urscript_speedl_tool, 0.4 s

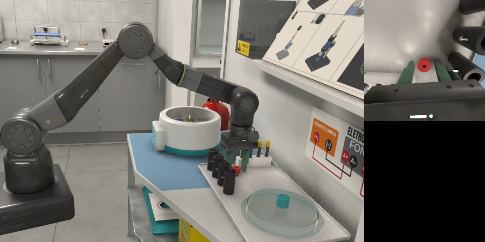R 199 511 1051, -1 100 0, -93 -1 -37, 45. Base. Camera 532, 2 32 95, 100 -5 0

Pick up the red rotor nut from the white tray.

speedl(in_tool([0.000, 0.000, 0.000, 0.00, 0.00, 0.00]), a=5)
rq_move(217)
set_base([0.000, 0.000, 0.000])
